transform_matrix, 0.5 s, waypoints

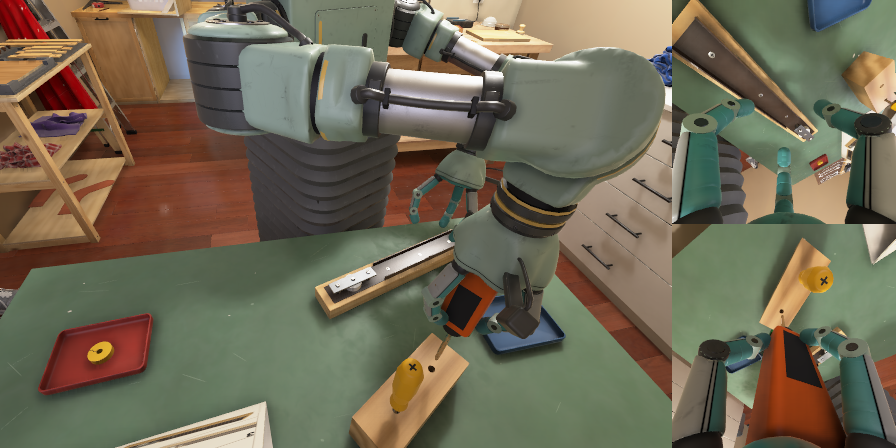R 614 -233 232, -4 -2 -100, -100 -7 4, 39, tips 0 -25 145, 27 13 146, -24 14 145. L 440 -17 131, 9 -41 -91, 95 -25 21, 76, tips 0 46 147, 40 -23 147, -40 -23 147. Base. Camera 680 -503 558, -56 49 -66, 63 78 4
right matrix: 0.071 -0.997 -0.040 0.614 -0.997 -0.070 -0.019 -0.233 0.016 0.041 -0.999 0.232; gripper: 0.039; thumb: 0.000 -0.025 0.145; index: 0.027 0.013 0.146; middle: -0.024 0.014 0.145
left matrix: 0.312 0.946 0.093 0.440 0.877 -0.249 -0.411 -0.017 -0.366 0.210 -0.907 0.131; gripper: 0.076; thumb: 0.000 0.046 0.147; index: 0.040 -0.023 0.147; middle: -0.040 -0.023 0.147
base: 0.000 0.000 0.000

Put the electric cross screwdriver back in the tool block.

right matrix: 0.063 -0.998 -0.029 0.615 -0.998 -0.062 -0.021 -0.234 0.019 0.030 -0.999 0.216; gripper: 0.024; thumb: 0.000 -0.003 0.134; index: -0.005 -0.003 0.128; middle: 0.007 -0.001 0.127
left matrix: 0.312 0.945 0.093 0.440 0.877 -0.249 -0.412 -0.017 -0.366 0.210 -0.907 0.131; thumb: 0.000 0.045 0.146
